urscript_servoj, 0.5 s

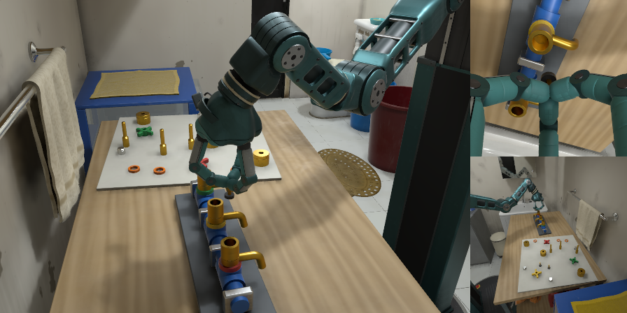R joints -14 57 68 -26 -93 -147, 665 98 143, -1 -1 -100, -88 47 0, 1, tips 0 -8 135, 8 5 136, -8 5 136. Torso joints 617. Base. Camera 968 602 504, -47 -75 -46, -85 53 0
servoj([-0.2478, 0.9950, 1.1782, -0.4522, -1.6184, -2.5604])
rq_move(253)
set_thumb([0.000, -0.008, 0.135])
set_index([0.008, 0.005, 0.136])
set_middle([-0.008, 0.005, 0.136])
set_torso([0.617])
set_base([0.000, 0.000, 0.0000])

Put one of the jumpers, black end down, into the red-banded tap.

servoj([-0.3264, 1.2166, 0.6397, -0.4016, -1.2836, -2.5188])
rq_move(255)
set_thumb([0.000, -0.001, 0.130])
set_index([-0.003, -0.002, 0.126])
set_middle([0.003, -0.002, 0.126])
set_base([0.000, 0.000, -0.0001])
